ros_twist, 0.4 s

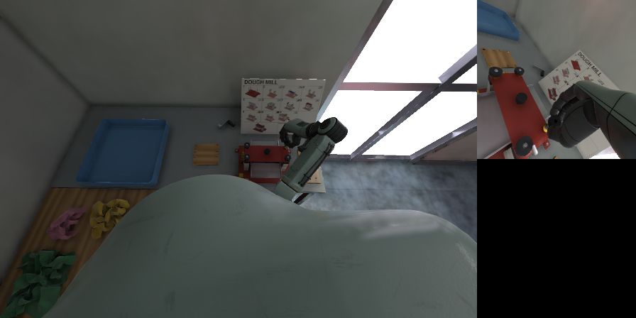R 440 -394 975, 1 0 -100, 99 16 1, 20, tips 20 38 148, 31 77 150, 8 77 149, -13 51 68. Base. Camera 90 -22 1699, 43 -15 -89, -34 -94 0

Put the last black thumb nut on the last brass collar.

twist: {linear: {x: -0.005, y: -0.001, z: -0.043}, angular: {x: 0.02, y: -0.02, z: 0.00}}
gripper: {position: 0.005}
thumb: {thumb_x: 0.000, thumb_y: 0.000, thumb_z: 0.000}
index: {index_x: 0.000, index_y: 0.000, index_z: 0.000}
middle: {middle_x: 0.000, middle_y: 0.000, middle_z: 0.000}
ring: {ring_x: 0.000, ring_y: 0.000, ring_z: 0.000}
cmd_vel: {linear: {x: 0.000, y: 0.000}, angular: {z: 0.000}}
